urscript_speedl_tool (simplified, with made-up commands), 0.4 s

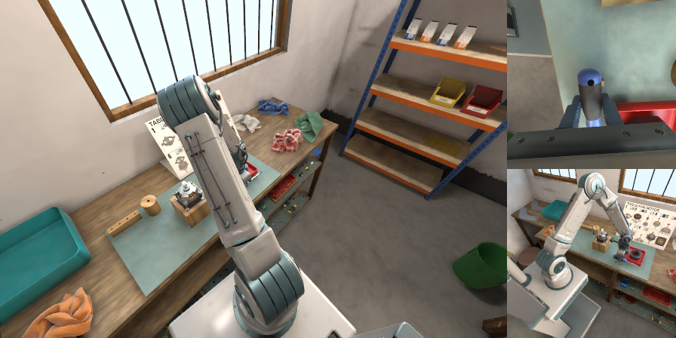R -62 725 561, 3 100 -2, -74 4 67, 32. Base. Camera 780, 0 73 68, 100 0 0

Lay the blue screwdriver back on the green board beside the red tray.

speedl(in_tool([0.001, 0.001, 0.044, -0.04, -0.02, 0.00]), a=5)
rq_move(203)
set_base([0.000, 0.000, 0.000])
